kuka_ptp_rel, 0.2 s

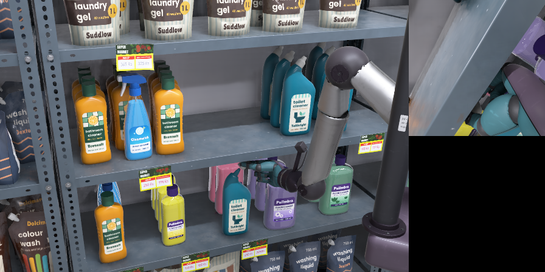R joints -82 58 -4 112 17 -69 102, 208 576 249, -16 99 -3, 95 15 -27, 8, tips 19 30 124, 15 62 125, 7 45 63, -10 43 56, -22 42 51. Torso joints 917. Camera -956 141 898, 82 41 -41, 44 -90 0

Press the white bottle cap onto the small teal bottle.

GRIP(0.0)
